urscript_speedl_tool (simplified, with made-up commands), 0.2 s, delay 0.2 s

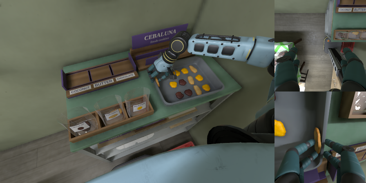R 87 506 407, -33 94 2, -89 -30 -35, 21, tips 19 -20 130, 19 18 130, -19 15 130, -19 -14 129. L -394 195 81, 0 100 0, 94 0 34, 112, tips 19 66 131, 19 -66 131, -19 -66 131, -19 66 131. Base. Head -20 57. Camera 1416, 0 84 54, 100 0 0

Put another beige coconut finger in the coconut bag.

right: speedl(in_tool([0.000, 0.019, -0.002, -0.02, 0.00, 0.00]), a=5)
right: rq_move(211)
right: set_thumb([0.000, 0.000, 0.000])
right: set_index([0.000, -0.011, 0.002])
right: set_middle([0.000, -0.008, 0.002])
right: set_ring([0.000, 0.006, 0.001])
left: speedl(in_tool([0.000, 0.000, 0.000, 0.00, 0.00, 0.00]), a=5)
left: rq_move(0)
left: set_thumb([0.000, 0.000, 0.000])
left: set_index([0.000, 0.000, 0.000])
left: set_middle([0.000, 0.000, 0.000])
left: set_ring([0.000, 0.000, 0.000])
set_base([0.000, 0.000, 0.00])
set_head([0.00, 0.00])
